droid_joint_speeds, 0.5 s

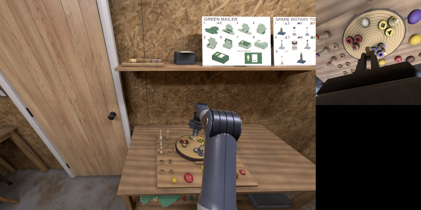R joints 14 48 59 0 74 -12, 606 -135 184, -1 1 -100, -5 -100 -1, 14. Torso joints 508. Base. Camera 32 152 760, 87 -1 -49, -1 -100 0

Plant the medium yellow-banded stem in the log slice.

[0.27, 0.34, -0.43, -0.01, 0.10, -0.82, 1.00, 0.000, 0.000, 0.000, 0.000]
